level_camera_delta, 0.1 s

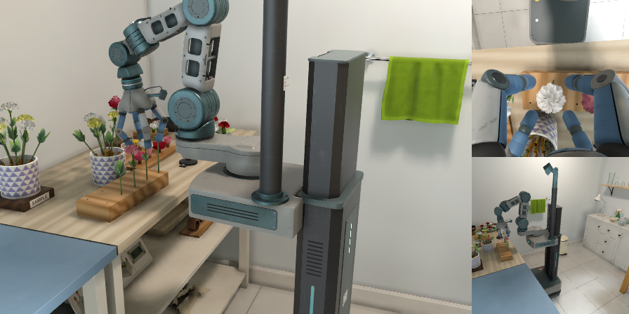R -270 414 1430, 15 99 1, -92 15 -37, 65, tips 0 -42 157, 42 0 157, 0 42 157, -42 0 157. Base. Camera 1385, 0 31 95, 100 -1 0

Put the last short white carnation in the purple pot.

R500513500500500500496t500503499i496500499m500496499r504500499 B500500500
